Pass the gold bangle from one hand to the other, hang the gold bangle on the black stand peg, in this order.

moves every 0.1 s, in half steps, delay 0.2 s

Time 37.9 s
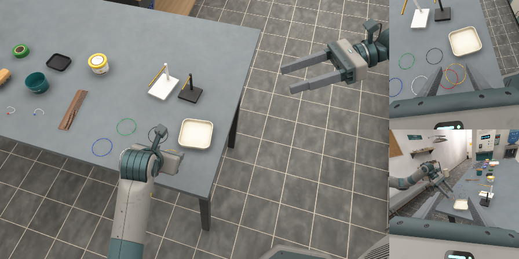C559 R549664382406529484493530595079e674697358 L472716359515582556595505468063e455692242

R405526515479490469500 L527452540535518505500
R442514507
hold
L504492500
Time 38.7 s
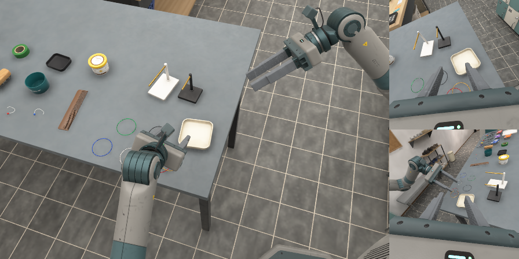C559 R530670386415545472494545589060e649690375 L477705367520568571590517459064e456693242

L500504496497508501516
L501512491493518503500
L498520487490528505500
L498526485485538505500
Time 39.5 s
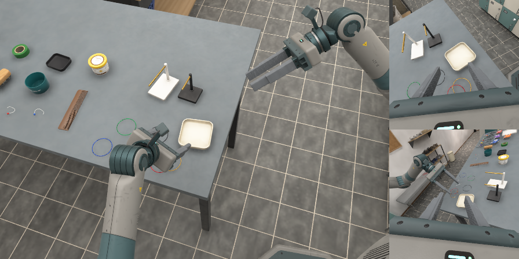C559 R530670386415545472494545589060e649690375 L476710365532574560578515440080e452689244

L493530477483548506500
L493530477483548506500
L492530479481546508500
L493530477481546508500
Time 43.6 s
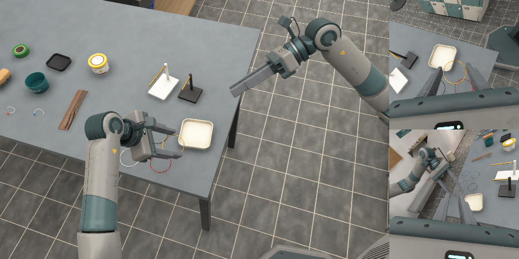C559 R516676381416543468504564576026e637694374 L477708362554579529525517405067e447676260

R427528470476510493500e432520473 L536422533546496481500
R446522477 L533428531544496482500
R464514483 L528436526537496485500
R481510489 L522454518528496489500
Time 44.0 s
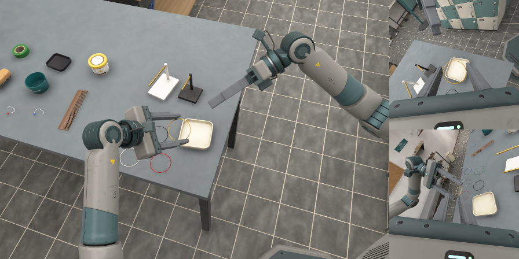C559 R502681375416542465513577562026e625697370 L483696368560564548530537412067e449681255

L514468511517498494500
L509484505
L505490503505500499500
L503496499
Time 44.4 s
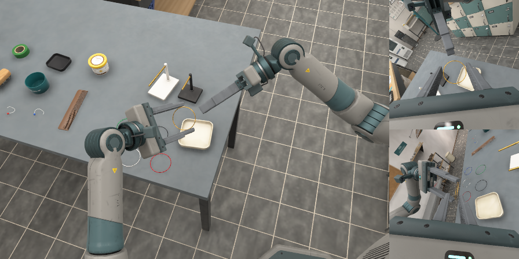C559 R497684373416541465514579559026e621699368 L486688371563551559535549420067e451685253

hold
hold
hold
hold
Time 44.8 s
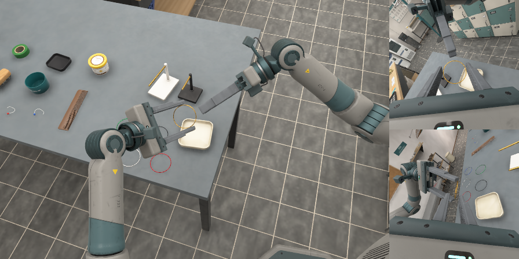C559 R497684373416541465514579560026e621699368 L486687371563549560535551421067e452686252

R503496499 L503498499
L504498500
R504496498
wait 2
R503498499
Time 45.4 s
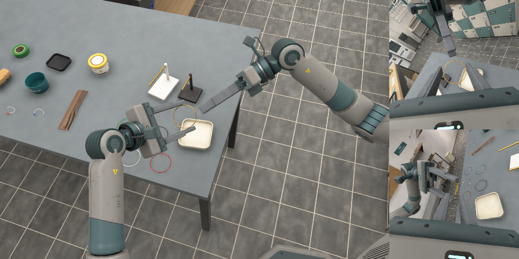C559 R497683373416541465514579560026e621699368 L487687372563549560535551421067e452686253

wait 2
R493502496
R485508493
R472518488499502497500
R464522486
R469520486
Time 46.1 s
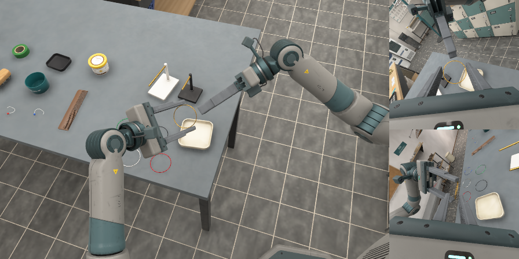C559 R496684373416541465514579560026e620699368 L487687372563549560535551421067e452686253

R477514488
hold
hold
R501500498
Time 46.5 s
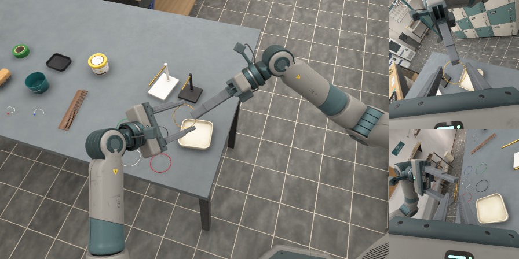C559 R491687371416542466516579559026e617700366 L487687372563549560535551421067e452686253

R501500498500500500474
hold
hold
hold
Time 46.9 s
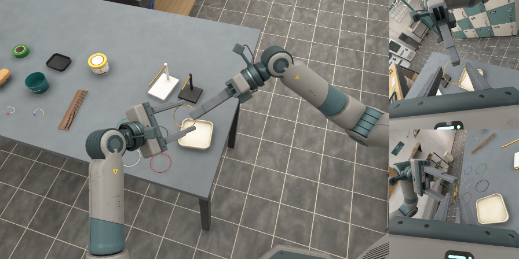C559 R490688371416542466516579559008e616700366 L487687372563549560535551421067e452686253

hold
hold
L503498499500500500540
L503498499500500500540
L503498499500500500526
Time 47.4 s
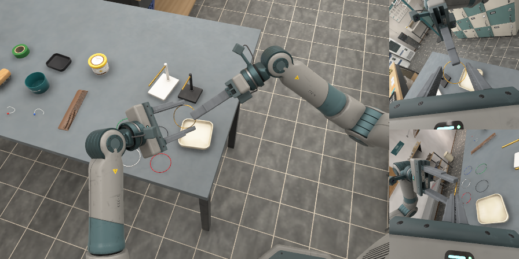C559 R490688371416543466516579559001e616700366 L487687371563550559535550421067e452685253

hold
L499496495
L491490488e500500496
R502498501501500498500 L478482478500496500500e495498485
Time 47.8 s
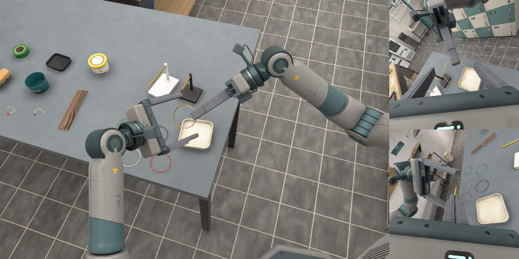C559 R490688371416542466516579559001e616700366 L487687372563550559535550421111e452685253

R501502505505502496500 L467474469498492499500
R497510517512502491500 L462472466495484497500
R493522531523502486500 L462478470490474494500
R491532546531504479500 L465486477486464492500
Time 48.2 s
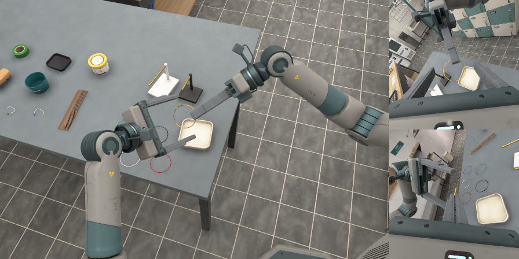C559 R490688371416543466517579560001e616699366 L484685369563550560536550421111e451685250

R489540557539504474500 L466492482483456490500
R488542563541506471500 L468494483483454490500
R489542565544506470500 L470496484481452489500
R488542567544506470500 L470496484484452488500
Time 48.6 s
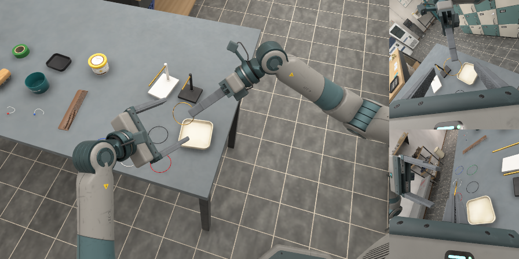C559 R488692377421555474524568569001e614695371 L478683365554552567551543426111e448684243

R489540568545506468500 L470496484484452488500
R489540568545506468500 L470496484483454490500
R489538568544506470500 L473496486485458491500
R491538565544504470500 L479496488488466493500
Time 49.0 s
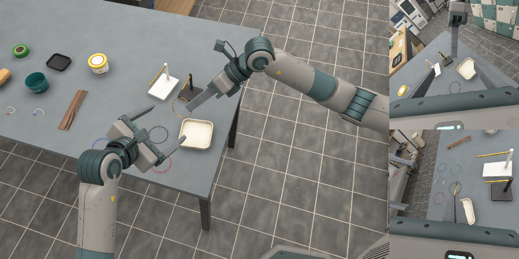C559 R486700387430571491536545582001e608687376 L473683363539556573571533438111e447683237

R492534563541504471500 L485498491491474495500
R495528555536504475500 L491498492493484496500
R496520542527504482500
R498512527519502488500 L499498497498496499500
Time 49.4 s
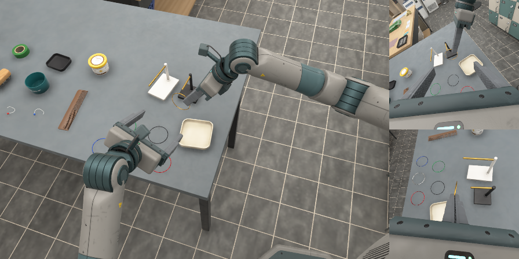C559 R484706398443582510543519588001e602681379 L469683361526559576584525451111e447683235

R501506514 L503498499
hold
hold
hold
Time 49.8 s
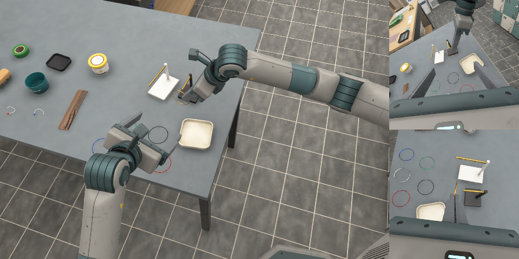C559 R483709403450584521545504589001e598678380 L468683360524560576586523454111e447683235

hold
R504498505
R508498514
R515498530
R522498546
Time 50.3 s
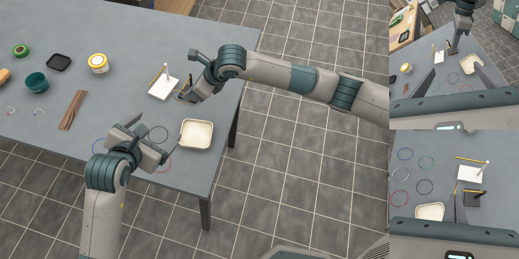C559 R483709404451584522545504589001e597678380 L468683360524560576586523454111e447683235

R525500552
R525504552e515498507
R520510540e511504502
R513516524e508508498
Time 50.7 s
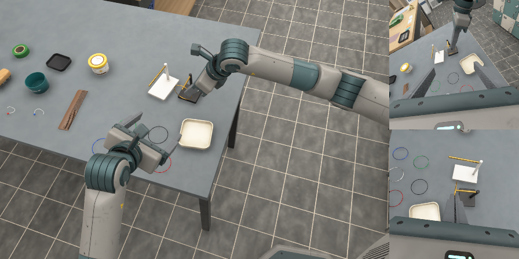C559 R486709409451584522545504589001e599676381 L468683361524560576586523454111e447683235

R508514510
R505510503
hold
hold
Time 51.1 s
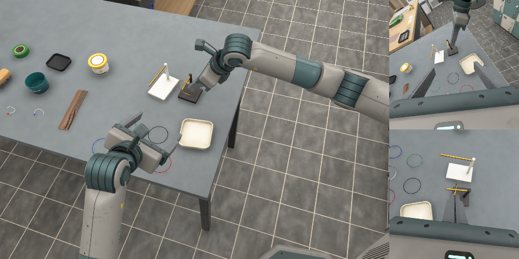C559 R488711415451584521545504589001e601677382 L468683361524560576586523454111e447683235

hold
R503498499499502502523
hold
hold
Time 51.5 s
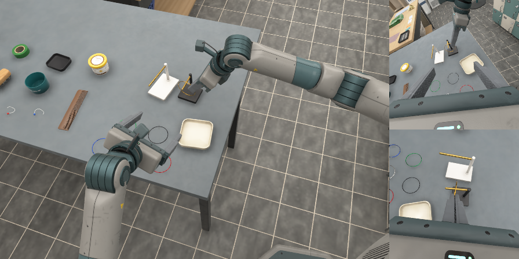C559 R488712415451584522545504589001e602677382 L468683361524560576586523454111e447683235

hold
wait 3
R507492497
R510482495
R522462490
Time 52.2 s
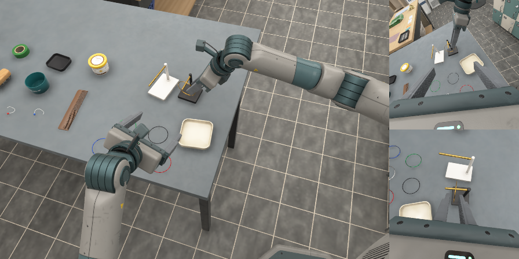C559 R488712415450584522546504589024e602678382 L468683361524560576586523454111e447683235

R534440483
R547420472
R556406466500500500523
R560400459
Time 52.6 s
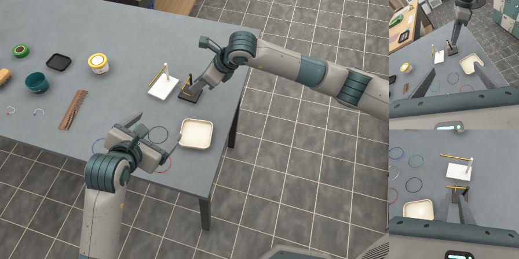C559 R491706413450584522546504589024e604677383 L468683361524560576586523454111e447683235

R559400456500500500528
R549416462
R538436472
R523462481
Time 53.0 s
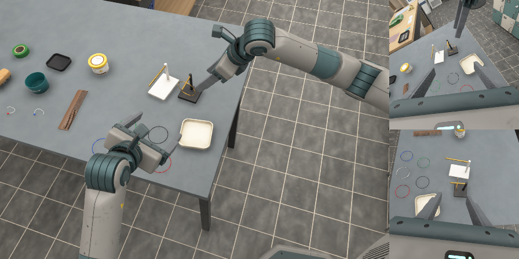C559 R500692407450584522546504589070e609673386 L468683361524560576586523454111e447683235

hold
hold
hold
hold
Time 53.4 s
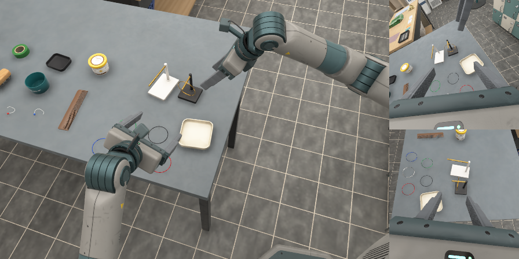C559 R503686404450584522546504589070e611671388 L468683361524560576586523454111e447683235

hold
hold
R503498499
hold
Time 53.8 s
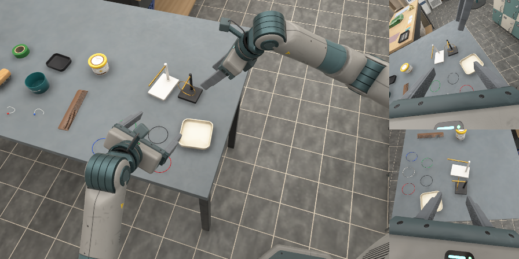C559 R503685404450584522546504589070e611671388 L468683361524560576586523454111e447683235

hold
hold
hold
hold
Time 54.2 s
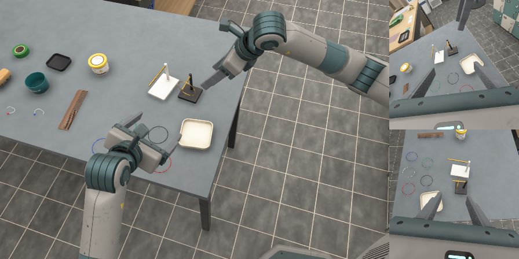C559 R503685404450584522546504589070e611671388 L468683361524560576586523454111e447683235

done
